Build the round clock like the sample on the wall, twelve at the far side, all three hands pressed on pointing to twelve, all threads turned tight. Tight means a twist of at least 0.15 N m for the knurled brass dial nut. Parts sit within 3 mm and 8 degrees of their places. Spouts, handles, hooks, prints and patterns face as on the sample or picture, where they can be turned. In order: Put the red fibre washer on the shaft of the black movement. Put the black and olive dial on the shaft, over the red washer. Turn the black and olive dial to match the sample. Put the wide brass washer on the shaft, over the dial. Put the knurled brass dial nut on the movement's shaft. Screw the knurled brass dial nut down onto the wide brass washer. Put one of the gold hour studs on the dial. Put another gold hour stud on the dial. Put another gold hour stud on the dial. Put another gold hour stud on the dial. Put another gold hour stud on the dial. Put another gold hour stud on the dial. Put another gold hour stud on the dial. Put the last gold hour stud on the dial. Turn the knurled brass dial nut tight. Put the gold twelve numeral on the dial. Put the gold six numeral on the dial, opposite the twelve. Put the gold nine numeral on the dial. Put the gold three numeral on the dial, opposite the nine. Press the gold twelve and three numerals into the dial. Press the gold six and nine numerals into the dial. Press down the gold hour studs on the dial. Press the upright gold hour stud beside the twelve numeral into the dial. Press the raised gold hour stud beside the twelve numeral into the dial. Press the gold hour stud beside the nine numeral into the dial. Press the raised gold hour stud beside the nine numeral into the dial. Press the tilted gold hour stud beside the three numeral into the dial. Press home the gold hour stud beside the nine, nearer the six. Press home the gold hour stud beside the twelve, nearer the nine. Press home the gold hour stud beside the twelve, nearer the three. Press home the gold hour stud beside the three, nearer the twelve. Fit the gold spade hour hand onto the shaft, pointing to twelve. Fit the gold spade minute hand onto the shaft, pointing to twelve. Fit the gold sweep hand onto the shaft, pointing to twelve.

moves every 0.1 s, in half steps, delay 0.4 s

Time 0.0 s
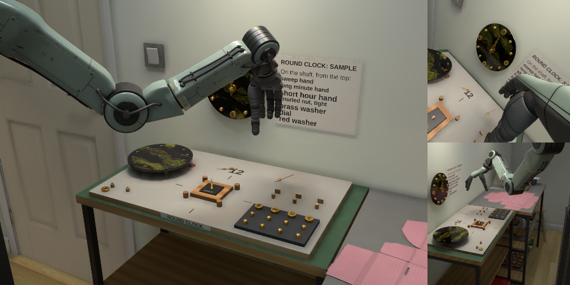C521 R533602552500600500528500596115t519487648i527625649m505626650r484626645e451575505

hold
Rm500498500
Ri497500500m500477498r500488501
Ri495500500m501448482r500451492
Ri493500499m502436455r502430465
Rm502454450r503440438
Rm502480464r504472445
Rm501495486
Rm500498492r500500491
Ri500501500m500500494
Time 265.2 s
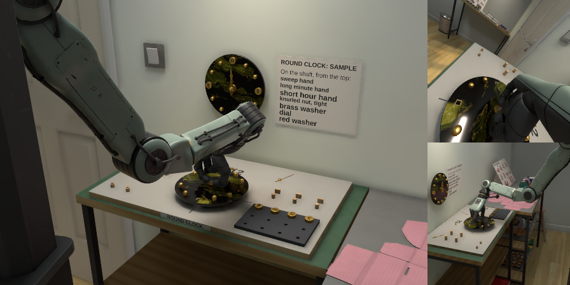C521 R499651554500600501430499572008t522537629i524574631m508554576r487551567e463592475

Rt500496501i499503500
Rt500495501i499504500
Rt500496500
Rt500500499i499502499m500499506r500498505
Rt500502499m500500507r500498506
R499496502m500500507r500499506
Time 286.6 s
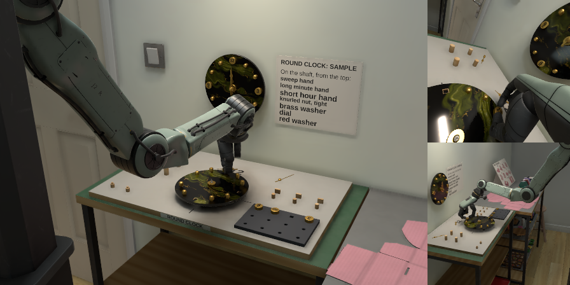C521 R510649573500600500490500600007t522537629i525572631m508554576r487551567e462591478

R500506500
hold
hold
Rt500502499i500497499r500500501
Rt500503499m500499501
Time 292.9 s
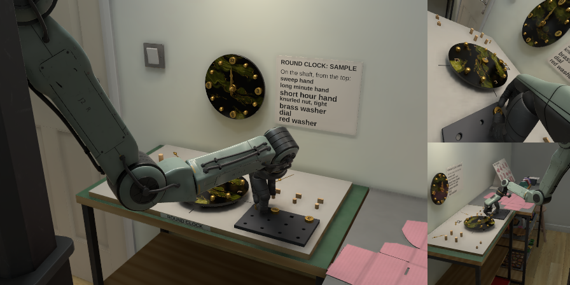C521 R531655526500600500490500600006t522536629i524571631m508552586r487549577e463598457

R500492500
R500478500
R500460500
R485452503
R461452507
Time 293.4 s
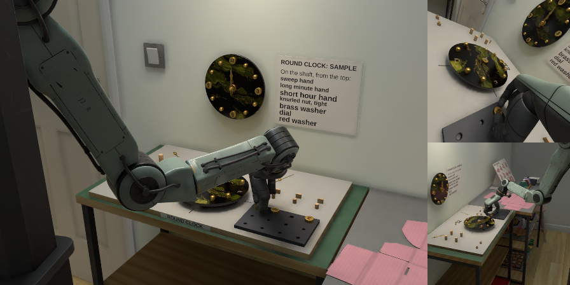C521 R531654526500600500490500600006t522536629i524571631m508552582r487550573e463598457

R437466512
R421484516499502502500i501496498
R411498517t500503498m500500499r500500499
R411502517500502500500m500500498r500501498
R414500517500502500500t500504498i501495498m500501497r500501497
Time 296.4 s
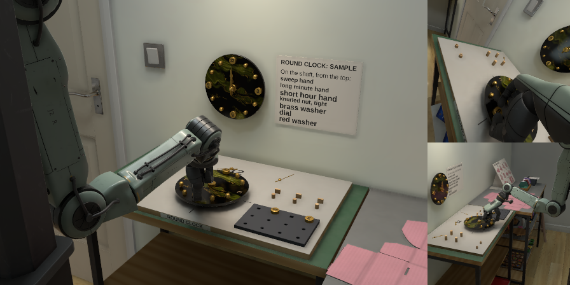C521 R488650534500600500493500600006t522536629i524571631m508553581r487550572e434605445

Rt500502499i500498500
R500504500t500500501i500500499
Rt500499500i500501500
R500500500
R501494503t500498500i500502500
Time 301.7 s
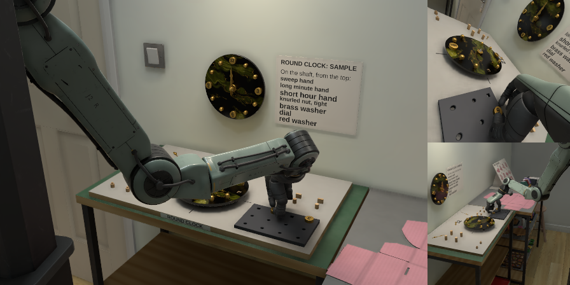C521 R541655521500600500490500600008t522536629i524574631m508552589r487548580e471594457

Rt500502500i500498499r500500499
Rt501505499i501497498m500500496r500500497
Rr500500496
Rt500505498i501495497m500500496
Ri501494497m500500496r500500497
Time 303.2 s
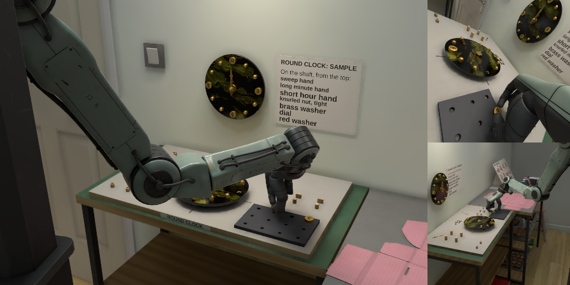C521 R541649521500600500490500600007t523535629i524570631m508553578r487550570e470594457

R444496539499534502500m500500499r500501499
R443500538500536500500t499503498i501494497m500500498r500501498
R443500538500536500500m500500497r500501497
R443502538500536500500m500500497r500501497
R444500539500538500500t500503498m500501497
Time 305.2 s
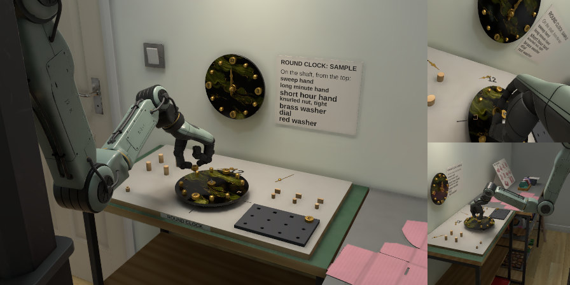C521 R484640561501600500592500539007t522536630i524570631m508554576r487551568e434602464

R500516500502510501500
Ri501495498r500500499
Rt500501498i501496498m500499501r500500501
Rm500499503r500499502
Rm500499504r500499504
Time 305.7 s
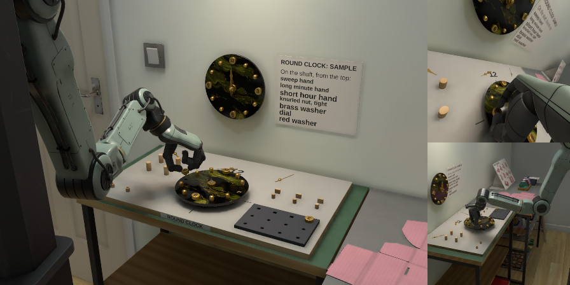C521 R480646564500600500598500520007t522536630i524570631m508554576r487551568e434601470

R502504501r500499503
R502510501
R502512501
R500512500m500500502r500499501
R500510500
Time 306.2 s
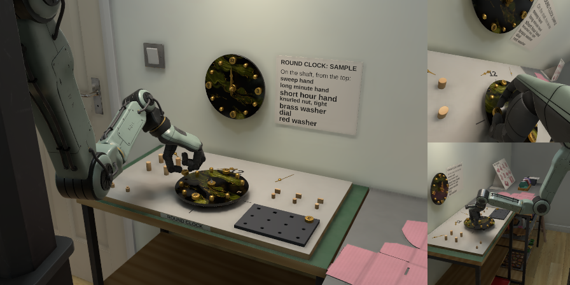C521 R480646564500600500598500520007t522535629i524570631m508553580r487550571e434601470

R500506500
R500504500
R500506500
R500506500
R500506500
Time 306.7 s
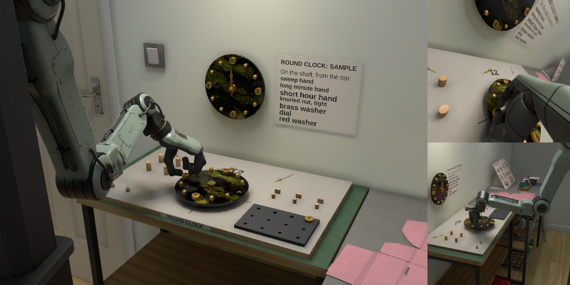C521 R480649564500600500598500520007t522535629i524570631m508553582r487549573e434601470

Rt499502499m500500499
Ri501495498m500500498r500501499
Rt500503499m500500497r500501498
R500506500i501494497m500500497r500501497
Rt500503498m500501497r500501497
R500508500t500501499i500497499m500500499r500500499
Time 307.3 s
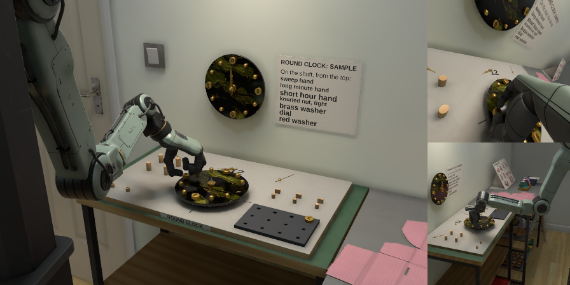C521 R480649564500600501598500520007t522535629i524570631m508553582r487549573e434601470

Rt500499500i500499500m500500502r500500502
R498508499i500501500
R498504499t500499500
R498498499t500498500
R500492500t500498500i500501500
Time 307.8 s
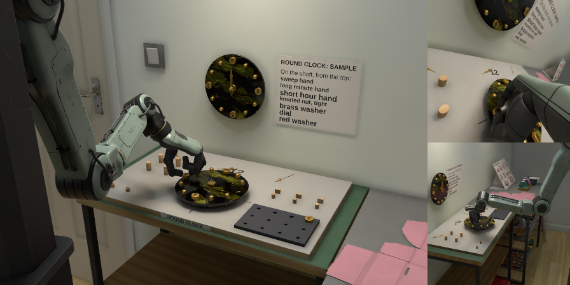C521 R480649564500600501598500520007t522536629i524571631m508553578r487551569e434601470

R500488500t500495500i499506499m500499502r500499502
R500482500i499509499m500499505r500498505
R500486500t500498500i499507499m500500507r500498506
R500494500t500501500m499500506r500499505
Rt501502500r500500503
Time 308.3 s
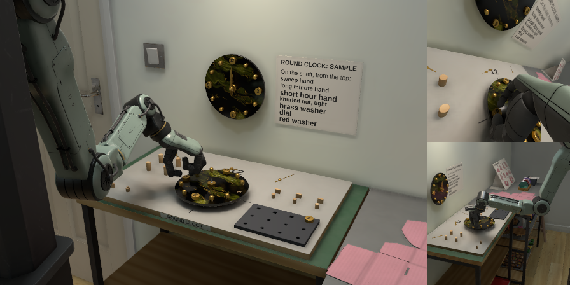C521 R480649564500600500598500520011t522533629i524572631m508553580r487551572e434601470

Rm500500502
Rt500502500r500500501
R507494495t500501500m500500501
R519486488
R538484474500502500500
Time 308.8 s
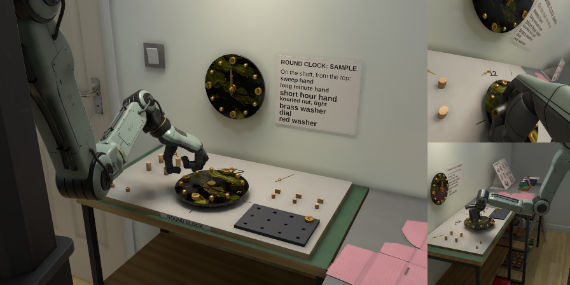C521 R480646564500600500598500520016t522531629i523581630m508552589r487549579e434601470

R562492458500504500500
R575498447500506500500
R581500445500506500500
R582500444498506499500
R582500444498506499500
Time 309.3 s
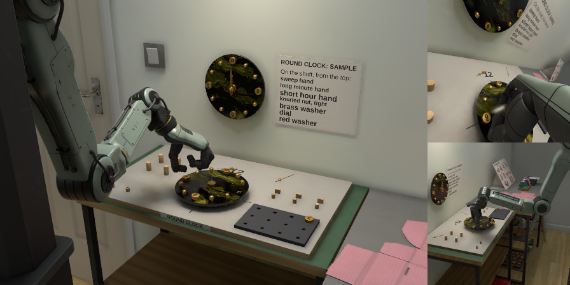C521 R488644558500600500598500519015t522532629i523581630m508552589r487548579e435602467

R582498444501506498500
R582500444501506498500
R579500444498506499500
R581500445498506499500
R581500445
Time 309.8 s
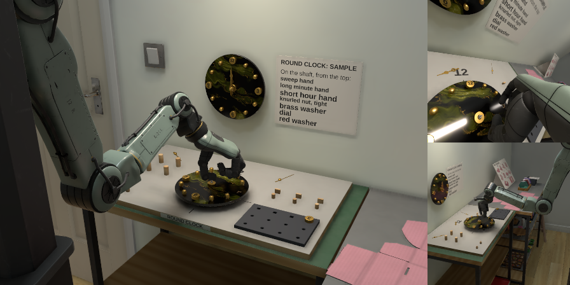C521 R511644543500600500599500513015t522532629i523581630m508552589r487548579e440603461

R582500444499506497500
R582498444501506498500
R582498444501506498500
R580500443498506499500
R581500445499506497500
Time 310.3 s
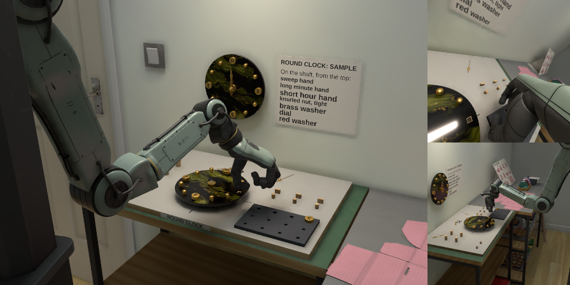C521 R533644528499600500600501508015t522532629i523581630m508552589r487548579e446602459

R574502448499506497500
R564504454
R546510469500504500500
R522516485
R507514495
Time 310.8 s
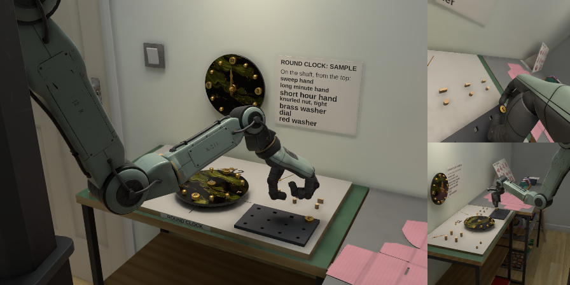C521 R555644512500600500600500503015t522532629i523581630m508552589r487548579e455600458

R500508500499500497500
hold
hold
hold
R500510500
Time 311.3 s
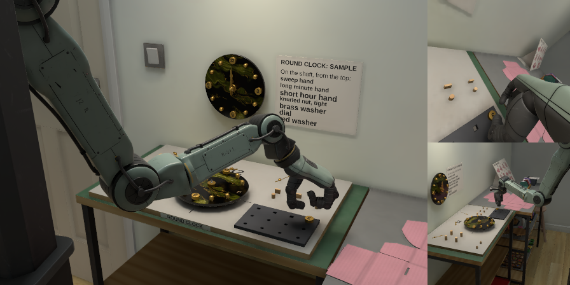C521 R562647508500600500600500501015t522532629i523581630m508552589r487548579e459599458

R500520500
R500524500
R498524499
R500520500
R500516500
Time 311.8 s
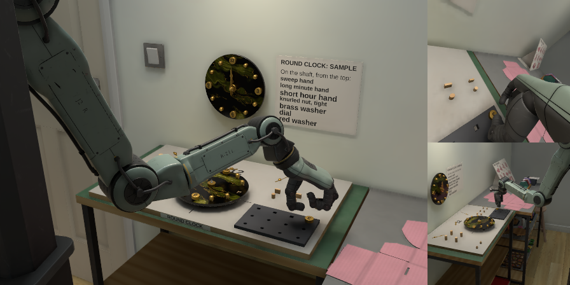C521 R562649508500600500600500501015t522532629i523581630m508552589r487548579e458599458

R500508500
R500506500
hold
hold
hold
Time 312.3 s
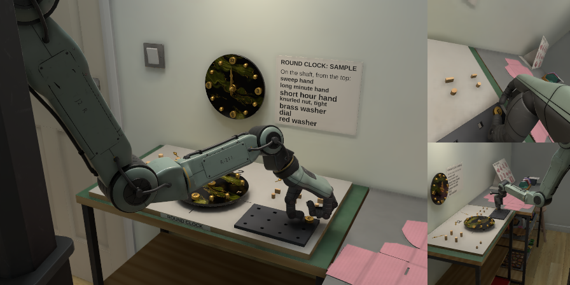C521 R562654508500600500600500501015t522532629i523581630m508552589r487548579e458599458

Rt500503500i500497500
Rt500504500i501495500
Rt500504500
Rt500503500i501495500
Ri500495500
Rt500502500i500495500
Rt499502500i500495500
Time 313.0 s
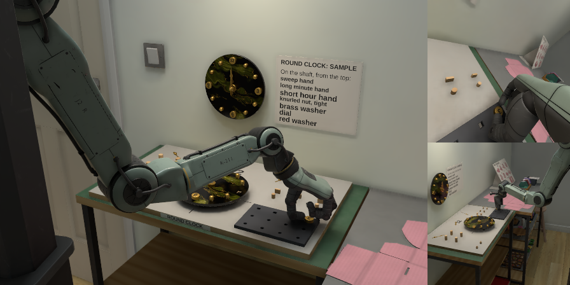C521 R562655508500600500600500501010t522536629i524577630m508552589r487548579e458599458

Rt500499499i500499499
Rt500502498i500497498m500500497r500500498
Rt501503498i501497498m500500496r500500496
Rt501505498i501496498
Rm500500496r500500496
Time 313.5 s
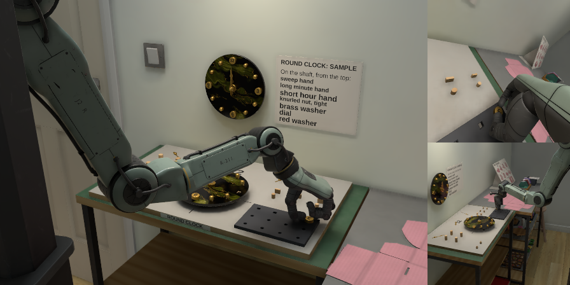C521 R562655508500600500600500501006t522537629i524572631m508552589r487548579e458599458

R500496500m500500496r500500497
R500490500m500500496r500500497
R497474501m500500496r500501497
R495456504
R490456508500492500500m500500496r500501497
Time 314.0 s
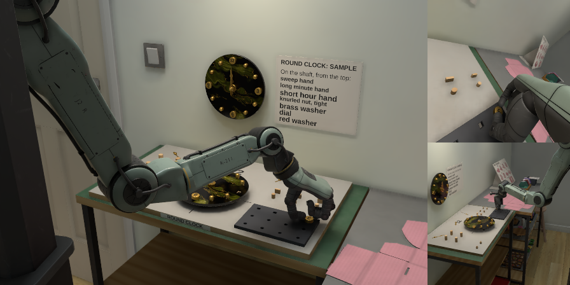C521 R562654508500600500600500501006t523537629i524572630m508552583r487549574e458599458

R486472512500476500500
R483488513500466500500m500501497r500501497
R483496513500464500500
R481500512499464502500
R483500513500462500500m500501499r500501499
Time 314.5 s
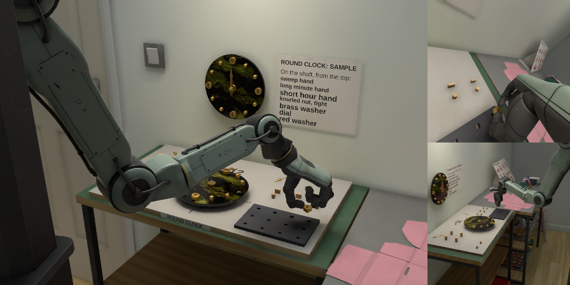C521 R559646510501600500599500513006t523537629i524572630m508552577r487550569e457600457

R483500513502462501500
R483500513502464501500
R483500513502464501500
R481500512500464500500
R481500512500464500500
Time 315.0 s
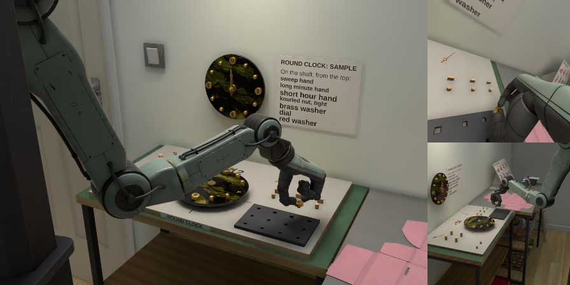C521 R555645513500600500590500544007t523537629i524572630m508554575r487551567e455601454

R483500513502462501500
R483500513502462501500
R483500513499464502500
R483500513499464502500
R482500515500462500500
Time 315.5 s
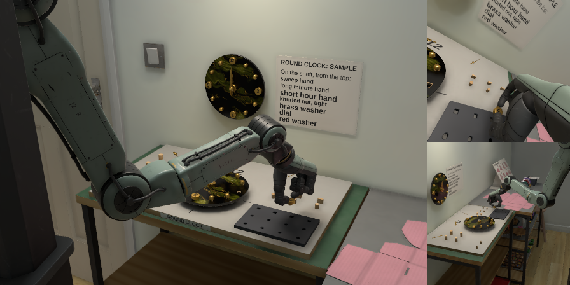C521 R550645517501600500569500572007t523537629i524572630m508554575r487551567e456601453

R482500515502462501500
R483500513502464501500
R483498513500464500500
R481500512499464502500
R483500513499464502500
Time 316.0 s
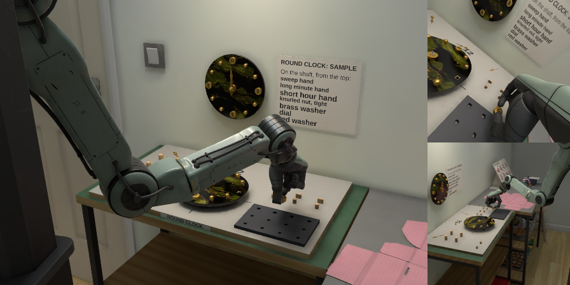C521 R545646521500600500539500592007t523537629i524572630m508554575r487551567e460599454

R483500513502464501500
R483500513502462501500
R483500513500462500500
R482500515499464502500
R482498515499464502500
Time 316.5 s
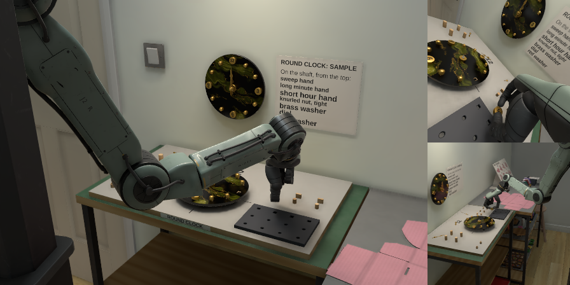C521 R540646525500600500505500600007t523537629i524572630m508554575r487551567e466596457

R480500514500464500500
R480500514500464500500
R482500515499462502500
R482500515499462502500
R482500515500464500500
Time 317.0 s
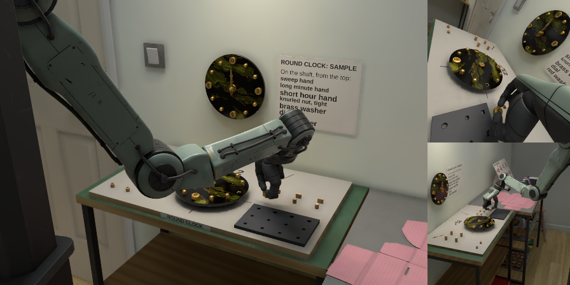C521 R535646528501600500470500595007t523537629i524572630m508554575r487551567e472592462

R483500513500464500500
R480500514500464500500
R480500514499464502500
R480500514499464502500
R484498516500462500500
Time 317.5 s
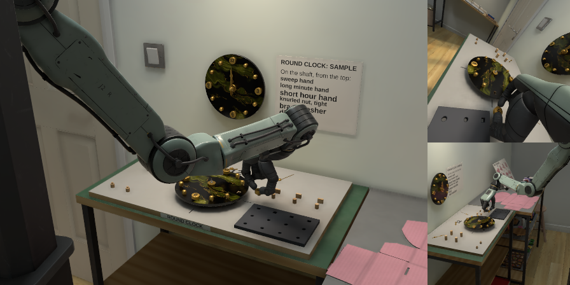C521 R529646533500600500436500577007t523537629i524572630m508554575r487551567e478587468

R482500515500462500500
R480500514500464500500
R480500514500464500500
R482498515499464502500
R487498511499472502500
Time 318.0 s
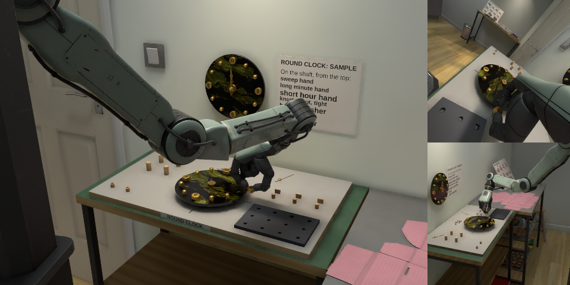C521 R524646537500600500413500549007t523537629i524572630m508554575r487551567e483580476

R494500506500486500500
hold
hold
R493498505500486500500
R484500511500470500500
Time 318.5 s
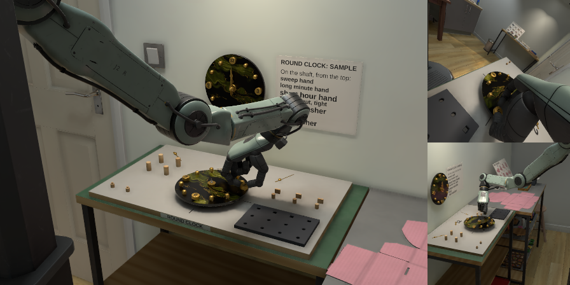C521 R521646540500600500404500527007t523537629i524572630m508554575r487551567e485575484

R483500513500468500500
R486500512500474500500
R489500507500480500500
R494498503500488500500
hold
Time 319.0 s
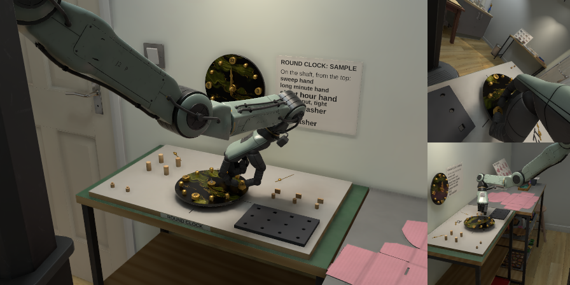C521 R518646541500600500401500511007t523537629i524572630m508554575r487551567e486571488

hold
hold
R498506499
R499512497
R499512497
R500510500
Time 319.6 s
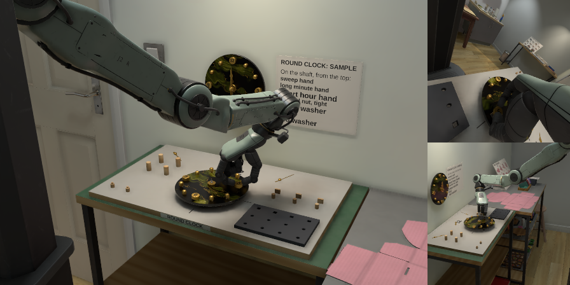C521 R517646542500600500400500501007t523537629i524572630m508554575r487551567e486569491

R500508500
R500506500
R500504500
R500504500500498500500
hold
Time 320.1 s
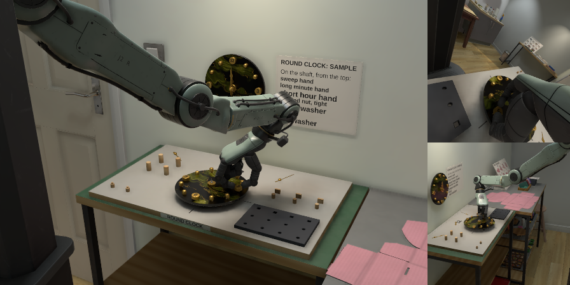C521 R517649542500600500400500501007t523537629i524572630m508554575r487551567e486568492

hold
R498504499
hold
hold
R497504501t500502499i500498499
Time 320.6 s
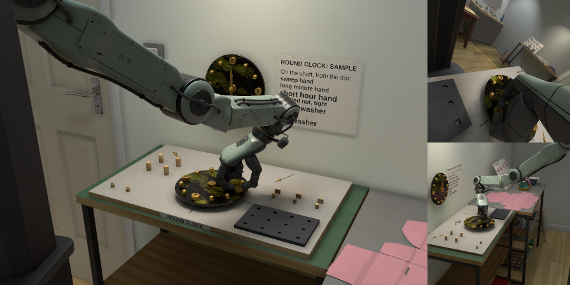C521 R517649542500600500400500500007t523537628i524572630m508554575r487551567e487567492

Rt501500500i500499500
R498502499t500499500i500501500
R498498499
R498494499t500498500i500502500
R500490500t500498500i500502500
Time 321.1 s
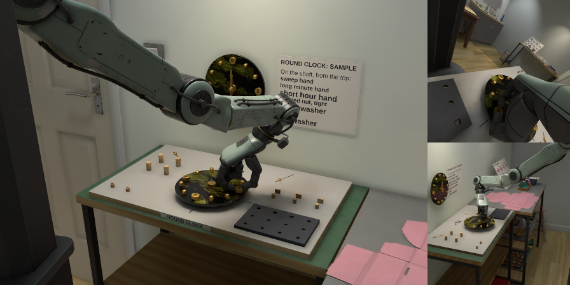C521 R517650542500600500400500500007t523537628i524572630m508554575r487551567e487567492

R500486500t500495500i499507500m500499506r500498505
R500482500t500497500m500499507r500499506
Rt499499500m500500507r500499506
Rm500500507r500499507
R500500500m500500506r500499506
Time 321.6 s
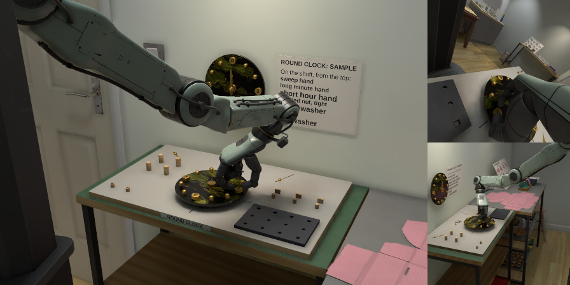C521 R517648542500600500400500500011t523534628i524574630m508554575r487551567e486568491

Rm500499505r500499505
R500498500500502500500t500498500i499502500m500499503
R500484500500508500500t500495500i499505500
R499472502500516500500t500491502i499509500m500500501
R497468510500526500500t499490505i498510504
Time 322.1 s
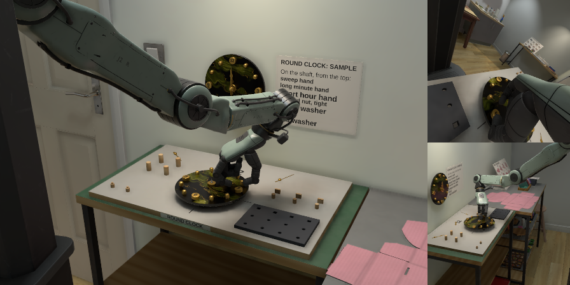C521 R517646542500600500400500500015t522532628i523580630m508553588r487549579e486569491

R497472517500532500500t496489510i498510509
R499482518500534500500t497490514i498507513
R498492515500536500500t499491514i499507514
R497498512500536500500t503491509i500510510
R497498512502536501500t502489505i500510505
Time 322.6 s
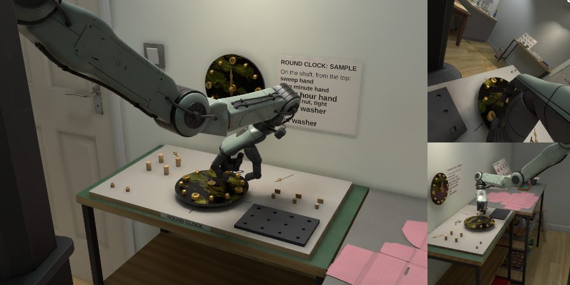C521 R516641543500600500401500515030t521522632i521591633m508552589r487548580e483574487

R497498512502538501500t502491502i500509502
R497500512500538500500
R497500512500536500500t500497500i500503500
R499500513500536500500t498499499
R497500512500536500500
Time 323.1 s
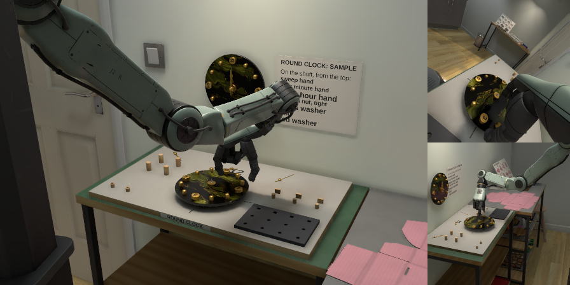C521 R516639548500600500412500548055t521505649i520607650m508552590r487548580e479580482

R497500512503536499500
R497500512503536499500
R497500512500536500500
R496500514500536500500
R496502514500536500500
